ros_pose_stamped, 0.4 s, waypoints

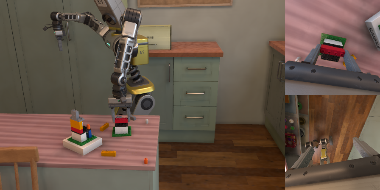R 389 -310 303, 0 0 -100, 0 -100 0, 110. L 179 507 85, 0 0 -100, 96 -28 0, 62. Base. Camera 484 1821 725, -28 -89 -36, -95 31 -3
right_pose: {position: {x: 0.3887, y: -0.3097, z: 0.3033}, orientation: {x: 1.000, y: 0.000, z: 0.000, w: 0.000}}
right_gripper: {position: 0.1100}
left_pose: {position: {x: 0.1787, y: 0.5071, z: 0.0849}, orientation: {x: -0.800, y: -0.600, z: -0.001, w: 0.002}}
left_gripper: {position: 0.0625}
base: {forward: 0.0000, left: 0.0000, turn_left: 0.000}

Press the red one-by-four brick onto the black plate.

right_pose: {position: {x: 0.3886, y: -0.3095, z: 0.3035}, orientation: {x: 1.000, y: 0.000, z: 0.000, w: 0.000}}
left_pose: {position: {x: 0.1796, y: 0.5049, z: 0.0757}, orientation: {x: -0.800, y: -0.600, z: 0.000, w: -0.001}}
left_gripper: {position: 0.0527}
base: {forward: 0.0002, left: 0.0001, turn_left: 0.001}
